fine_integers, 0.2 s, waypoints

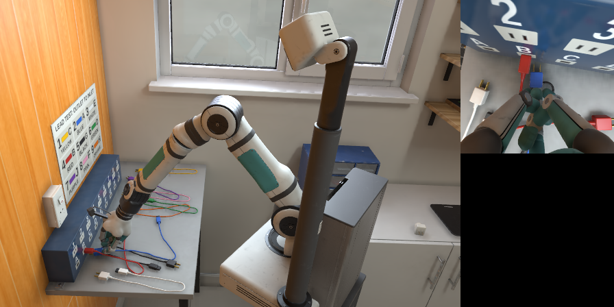R 604 292 32, 34 37 -87, -4 -91 -41, 16, tips 0 24 108, -22 9 82, 9 13 147, 4 -7 129, -16 -5 147. Base. Camera -285 825 944, 51 -71 -48, -80 -60 5
60403,29221,3211,-26934,1571,-4544,1622,0,2378,10790,-2233,923,8171,939,1314,14659,403,-737,12901,-1576,-540,14692,0,0,0

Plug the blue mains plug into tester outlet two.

60288,29325,2217,-26936,1588,-4566,2335,0,2817,10036,-1953,691,9357,938,1300,14660,901,-1176,12192,-1562,-545,14694,16,15,1
